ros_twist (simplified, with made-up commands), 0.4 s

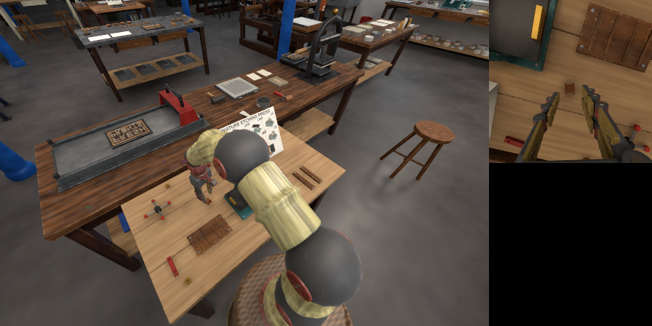R 588 77 87, -1 0 -100, -48 88 0, 44. Base. Head -29 48. Camera 47 155 906, 58 -32 -75, -48 -88 0

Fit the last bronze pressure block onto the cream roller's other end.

twist: {linear: {x: 0.004, y: -0.004, z: -0.081}, angular: {x: 0.00, y: 0.00, z: 0.00}}
gripper: {position: 0.044}
cmd_vel: {linear: {x: 0.000, y: 0.000}, angular: {z: 0.000}}
head: {pan: 0.00, tilt: 0.00}
